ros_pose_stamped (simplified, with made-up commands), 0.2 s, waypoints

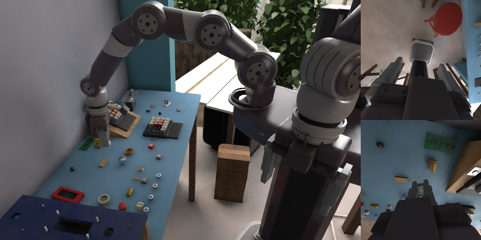R 365 -570 52, 1 0 -100, -62 -78 -1, 17. L 333 56 250, 0 0 -100, 0 -100 0, 94. Base. Camera 690 123 585, -61 -59 -53, -69 72 -1
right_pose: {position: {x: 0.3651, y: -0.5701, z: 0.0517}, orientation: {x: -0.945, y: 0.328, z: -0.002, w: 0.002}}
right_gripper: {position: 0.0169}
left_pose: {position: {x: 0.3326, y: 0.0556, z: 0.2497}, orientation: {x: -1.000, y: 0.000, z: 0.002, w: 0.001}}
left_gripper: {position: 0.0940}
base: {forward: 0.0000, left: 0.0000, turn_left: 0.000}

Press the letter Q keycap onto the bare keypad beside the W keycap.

right_pose: {position: {x: 0.3076, y: -0.5608, z: 0.0633}, orientation: {x: -0.987, y: 0.161, z: 0.001, w: 0.003}}
right_gripper: {position: 0.0121}
left_pose: {position: {x: 0.3320, y: 0.0558, z: 0.2499}, orientation: {x: -1.000, y: 0.000, z: 0.001, w: 0.001}}
